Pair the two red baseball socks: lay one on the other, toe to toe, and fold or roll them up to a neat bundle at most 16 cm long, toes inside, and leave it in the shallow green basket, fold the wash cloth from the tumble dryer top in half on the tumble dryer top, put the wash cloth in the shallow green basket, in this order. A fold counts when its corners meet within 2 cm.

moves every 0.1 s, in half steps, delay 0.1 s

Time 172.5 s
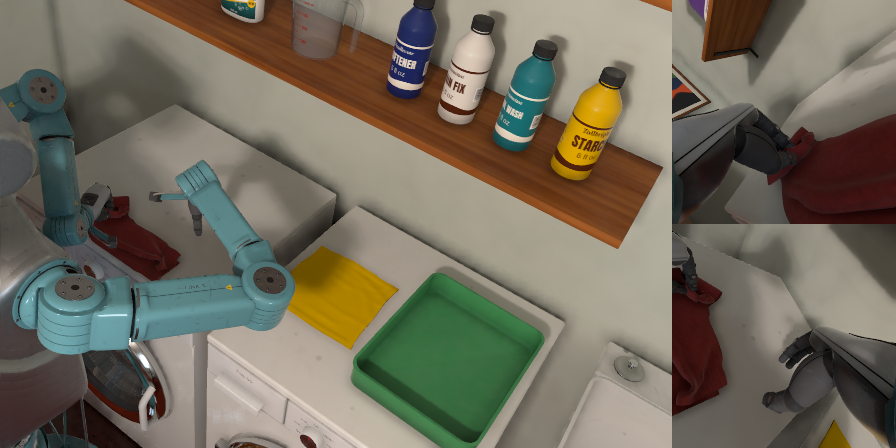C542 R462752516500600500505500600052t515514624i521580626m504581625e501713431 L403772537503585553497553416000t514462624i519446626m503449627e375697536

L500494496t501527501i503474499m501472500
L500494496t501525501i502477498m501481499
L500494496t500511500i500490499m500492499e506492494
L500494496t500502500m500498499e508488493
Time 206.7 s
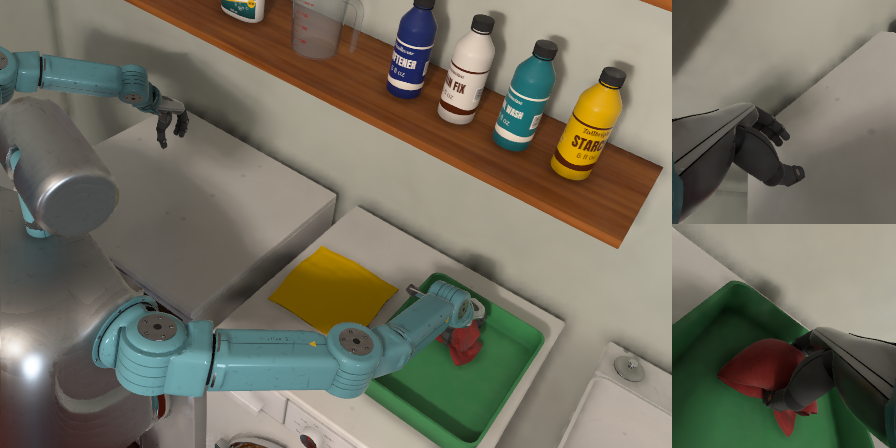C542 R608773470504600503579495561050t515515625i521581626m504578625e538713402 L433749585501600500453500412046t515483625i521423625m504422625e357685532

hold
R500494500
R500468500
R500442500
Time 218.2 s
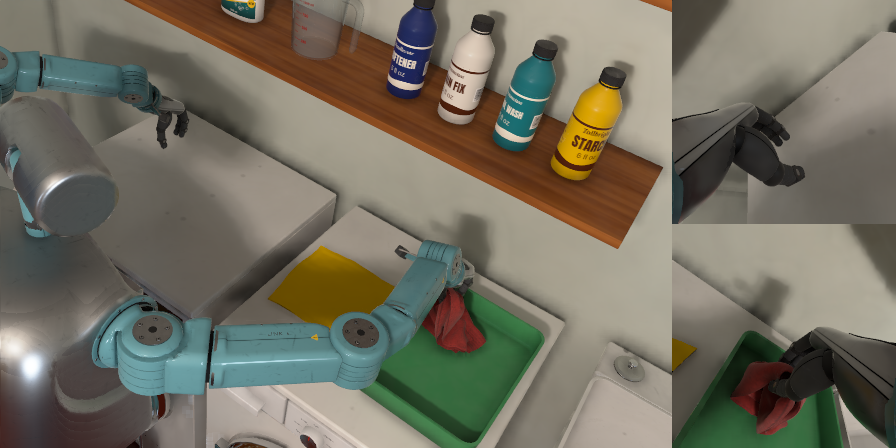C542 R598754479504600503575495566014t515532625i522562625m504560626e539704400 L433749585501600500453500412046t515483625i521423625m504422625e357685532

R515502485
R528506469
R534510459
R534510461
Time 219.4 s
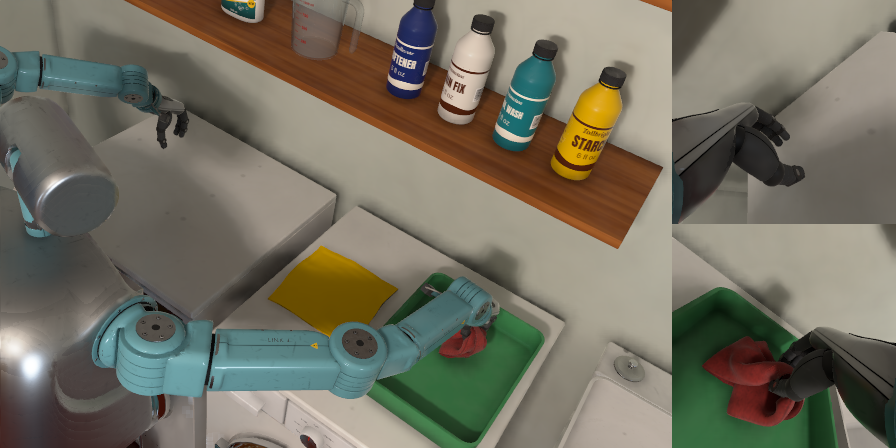C542 R612764464503600502575496566014t515532625i522562625m504560626e538709399 L433749585501600500453500412046t515483625i521423625m504422625e357685532

R504518498t500490502i500510503m500510502
Rt500470502i500529503m500529503
Rt500461499i499537500m500541500
Rt500466496i499529497m500531499
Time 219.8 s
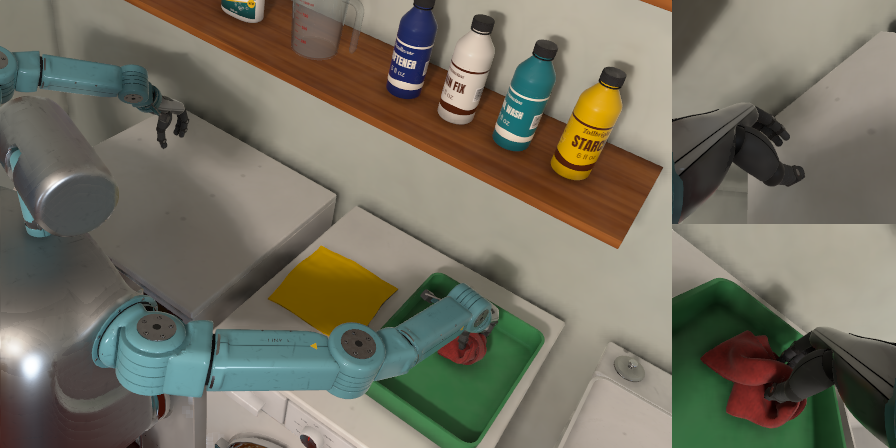C542 R612767463503600502575496566052t515514628i522582629m504579629e538711400 L433749585501600500453500412046t515483625i521423625m504422625e357685532

Ri500517496m500520497
hold
hold
hold
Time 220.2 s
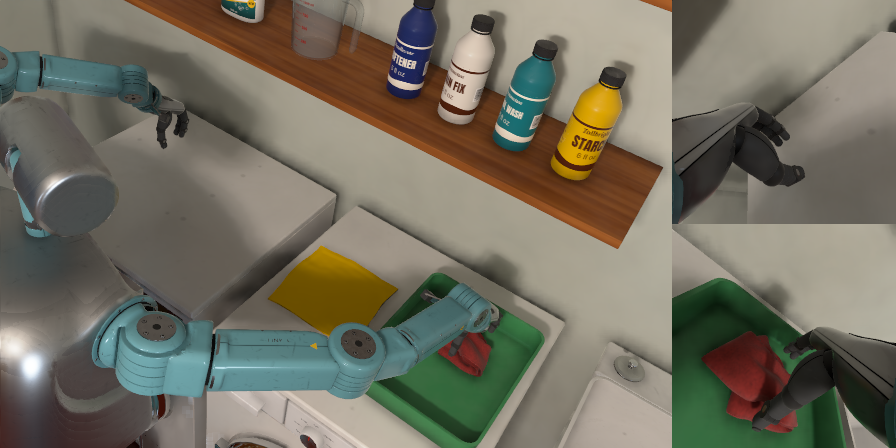C542 R612767463503600502575496566096t515488623i521605624m504606626e538711400 L433749585501600500453500412046t515483625i521423625m504422625e357685532

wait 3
R504474495500492500500
R507446492500484500500
R507432492500482500500
R505438493501482502500
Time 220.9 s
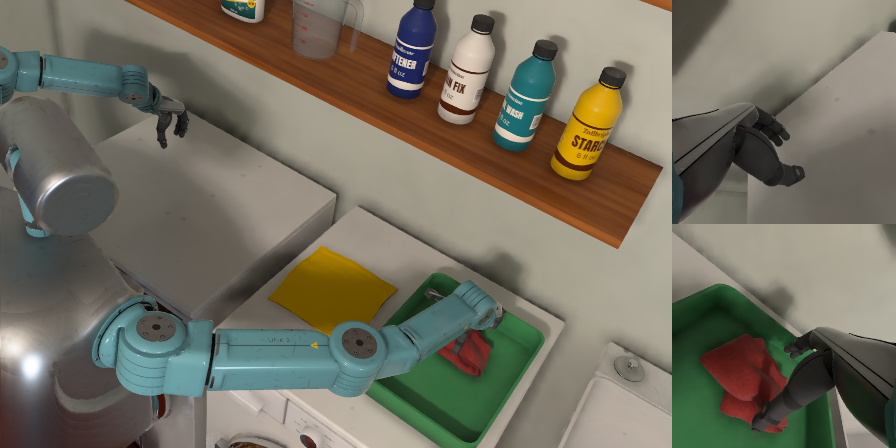C542 R613762462503600502571496570096t515488623i521606624m504606626e538709400 L433749585501600500453500412046t515483625i521423625m504422625e357685532

R504462495501488502500
R502486499
hold
hold
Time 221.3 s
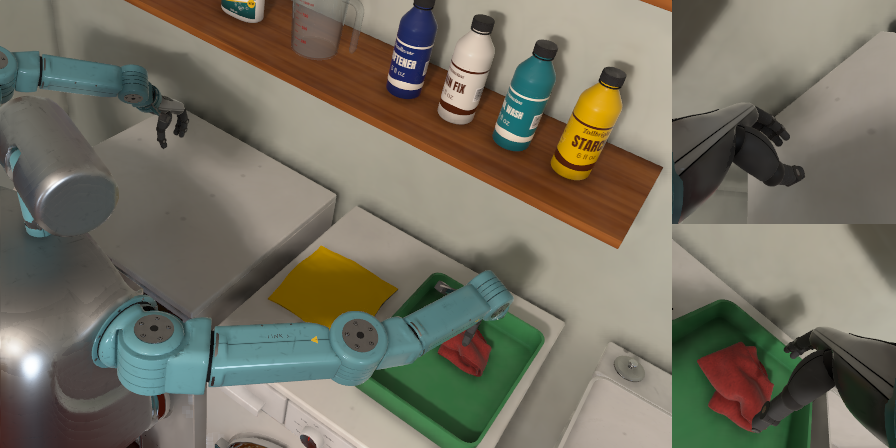C542 R614753462502600503565496576096t515488623i521606624m504606626e538705402 L433749585501600500453500412046t515483625i521423625m504422625e357685532

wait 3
B500499500
R496500502 B500498500
R495500503 B500497500
R495502503 B500497500
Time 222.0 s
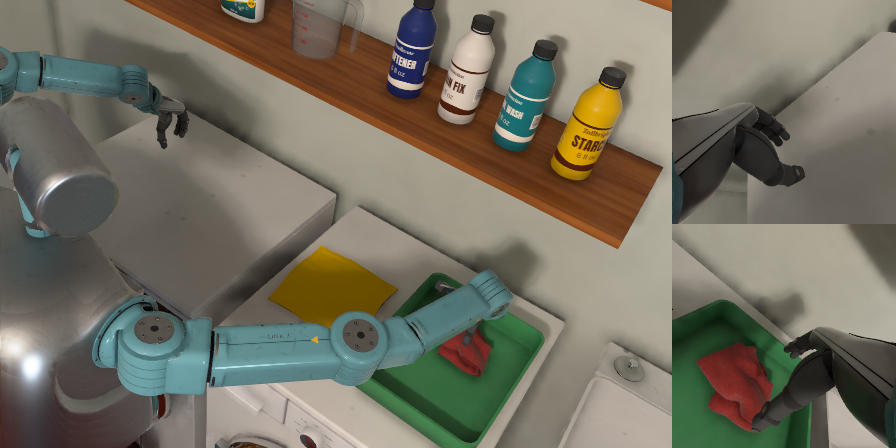C542 R614753462502600503565496576096t515488623i521606624m504606626e539705402 L433749585501600500453500412046t515483625i521423625m504422625e357685532

R494500506e500494491 B500496500
R490500507 B500495500
R490500507 B500494500
R489500508 B500493500
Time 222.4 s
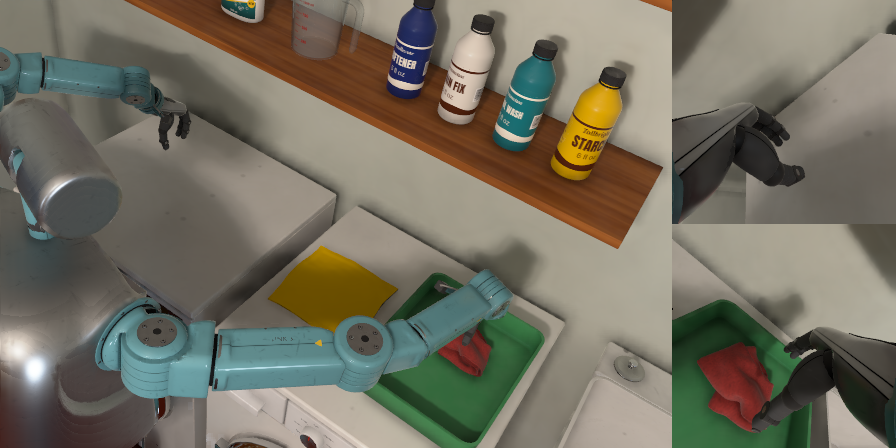C542 R614753462502600503565496576096t515488623i521606624m504606626e541705398 L435749583501600500453500412046t515483625i521423625m504422625e359685531

R487500509 B500492500
R485500510 B500491500
R483500511 B500490500
R483500511 B500490500
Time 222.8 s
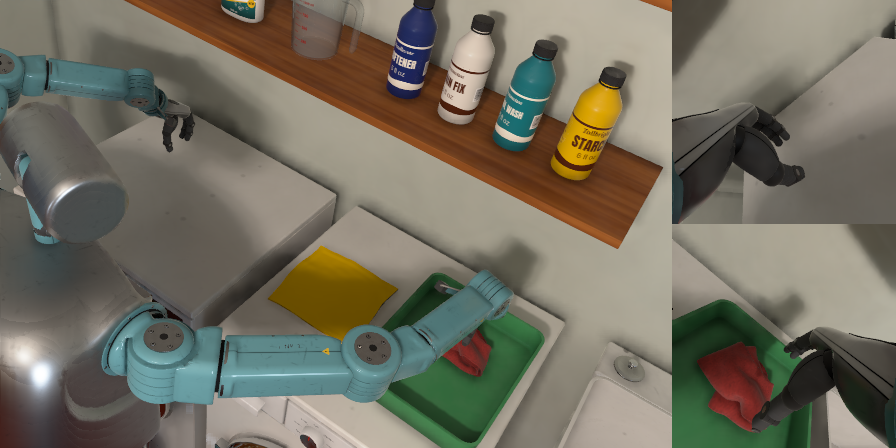C542 R614753462502600503565496576096t515488623i521606624m504606626e544705395 L438749582501600500453500412046t515483625i521423625m504422625e361685529

R482500512 B500490500
R481500515 B501489500
R479500516 B501488500
R479500516 B500487500
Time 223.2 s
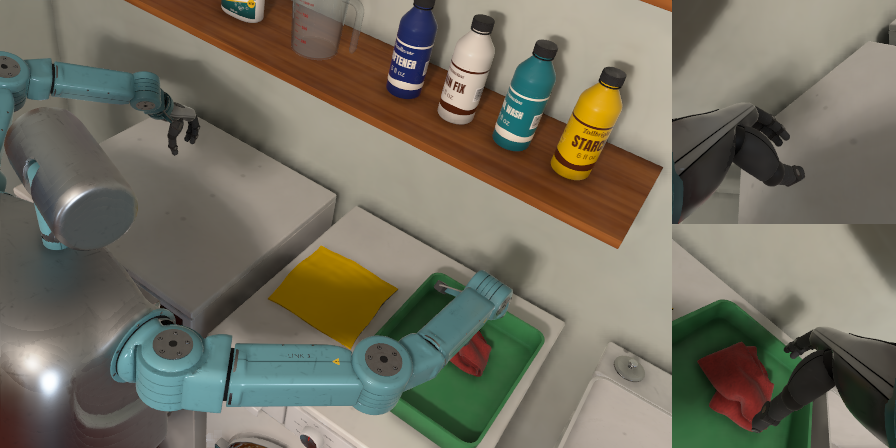C542 R614753462502600503565496576096t515488623i521606624m504606626e549705389 L442749579501600500453500412046t515483625i521423625m504422625e366685526

R476500515 B500486500
R475498516 B500486500
R476500518 B500486500
R475500521 B500485500
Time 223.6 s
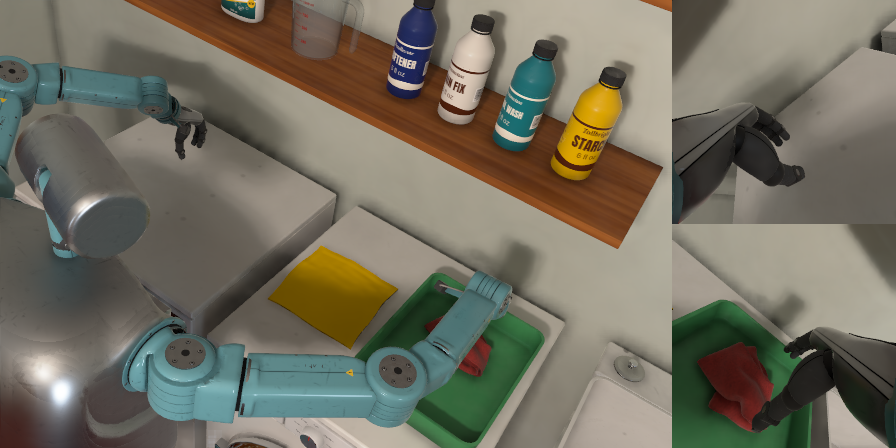C542 R614753462502600503565496576096t515488623i521606624m504606626e553705385 L446749576501600500453500412046t515483625i521423625m504422625e370685523

R474500519 B500485500
R474500519e500492500 B500484500
R472500520e501490502 B500484500
R472500520 B500484500
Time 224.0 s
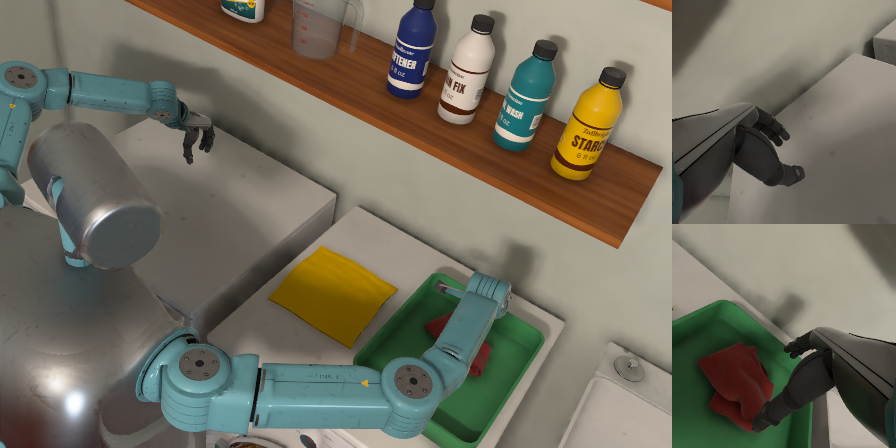C542 R613753462502600503565496576096t515488623i521606624m504606626e558704381 L452749572501600500453500412046t515483625i521423625m504422625e375685519

R472502520 B500484500
R470500521 B501483500
R470500521 B501483500
R471500522 B500483500
